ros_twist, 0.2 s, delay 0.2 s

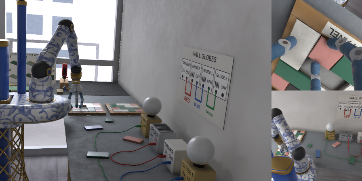R 279 253 44, 1 -28 -96, -1 96 -28, 54, tips 0 -45 147, 28 13 150, -27 12 150. Base. Camera 114 -1829 638, 26 94 -22, 97 -25 8

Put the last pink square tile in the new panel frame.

twist: {linear: {x: 0.000, y: 0.000, z: 0.000}, angular: {x: 0.00, y: 0.00, z: 0.00}}
gripper: {position: 0.051}
thumb: {thumb_x: 0.000, thumb_y: 0.000, thumb_z: 0.000}
index: {index_x: 0.047, index_y: 0.006, index_z: 0.010}
middle: {middle_x: -0.048, middle_y: 0.007, middle_z: 0.010}
cmd_vel: {linear: {x: 0.000, y: 0.000}, angular: {z: 0.00}}
